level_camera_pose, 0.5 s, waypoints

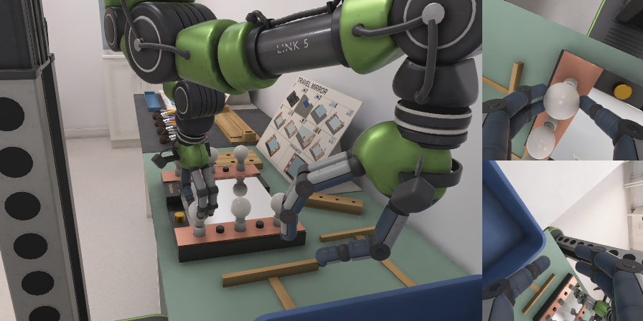R 77 222 350, -63 76 12, -75 -65 14, 31, tips 0 -24 145, 12 23 146, -12 23 146. L -78 403 740, 15 96 -22, -53 26 81, 37, tips 0 27 145, 12 -27 146, -12 -27 146. Base. Camera 505, 1 37 93, 100 -3 0
R519555337437576512425435514031t500500500i500500500m500500500 L481601435515596478447526581037t500500500i500500500m500500500 B500500500

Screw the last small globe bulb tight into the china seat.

R519555337436576512425435514030t500500501i500501500 L481601435486597479557525578023t500487496i500510497m500510497
